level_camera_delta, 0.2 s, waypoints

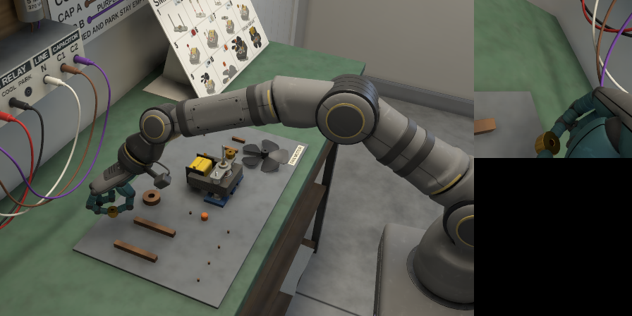R -213 703 686, -1 100 0, -98 -1 -19, 7, tips 15 24 90, 15 52 92, 6 36 54. Base. Camera 1608, 2 63 77, 100 -3 0

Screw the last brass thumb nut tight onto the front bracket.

R545473521500498499493t501505498i501493497m500500499 B500500500
